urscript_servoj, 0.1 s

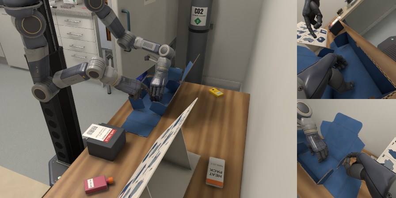R joints -58 1 51 113 22 -72 -4, 435 -59 927, 2 34 -94, 95 29 13, 0, tips 32 78 95, 29 110 122, 5 40 64, -10 37 59, -22 38 54. L joints 47 36 -69 73 70 -79 -78, 453 139 817, 0 0 -100, 0 100 0, 54, tips 16 -13 124, 21 -85 125, 4 -78 124, -12 -81 122, -28 -83 109. Torso joints 642. Base. Camera 841 -853 1507, -33 76 -56, 92 39 -1
servoj([-1.0177, 0.0255, 0.8928, 1.9709, 0.3873, -1.2555, -0.0724]) # right
rq_move(255) # right
set_thumb([0.032, 0.078, 0.095]) # right
set_index([0.029, 0.110, 0.122]) # right
set_middle([0.005, 0.040, 0.064]) # right
set_ring([-0.010, 0.037, 0.059]) # right
set_little([-0.022, 0.038, 0.054]) # right
servoj([0.8164, 0.6314, -1.1996, 1.2727, 1.2132, -1.3758, -1.3649]) # left
rq_move(112) # left
set_thumb([0.016, -0.013, 0.124]) # left
set_index([0.021, -0.085, 0.125]) # left
set_middle([0.004, -0.078, 0.124]) # left
set_ring([-0.012, -0.081, 0.122]) # left
set_little([-0.028, -0.083, 0.109]) # left
set_torso([0.642])
set_base([0.000, 0.000, 0.0000])

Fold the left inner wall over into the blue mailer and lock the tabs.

servoj([-1.1141, -0.0576, 0.7763, 2.0466, 0.1741, -1.1208, 0.4218]) # right
set_thumb([0.033, 0.078, 0.094]) # right
set_middle([0.005, 0.041, 0.064]) # right
servoj([0.8116, 0.6191, -1.2040, 1.2388, 1.2097, -1.3563, -1.3942]) # left
rq_move(152) # left
set_thumb([0.016, -0.023, 0.123]) # left
set_index([0.021, -0.079, 0.125]) # left
set_middle([0.004, -0.078, 0.125]) # left
set_ring([-0.013, -0.081, 0.122]) # left
set_torso([0.641])
set_base([0.000, 0.000, 0.0003])
